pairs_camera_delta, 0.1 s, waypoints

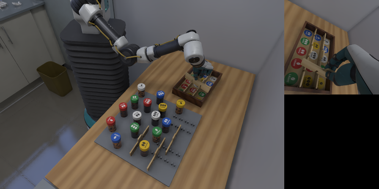R 285 -89 928, 1 69 72, 80 -43 41, 1, tips 15 39 124, 24 54 126, 7 55 125, -10 42 56, -22 42 51. Base. Camera 757, 0 -69 -72

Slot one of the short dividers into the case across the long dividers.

position x=+10 y=-18 z=+21 rotation rx=+0.1 ry=-4.6 rz=-4.6 grip=-1 thumb thumb_x=+1 thumb_y=+12 thumb_z=-4 index index_x=-1 index_y=-6 index_z=-2 middle middle_x=-1 middle_y=-5 middle_z=-2 ring ring_x=+0 ring_y=+0 ring_z=+0 little little_x=+1 little_y=+0 little_z=+1 | base forward=+0 left=-1 turn_left=+0.0
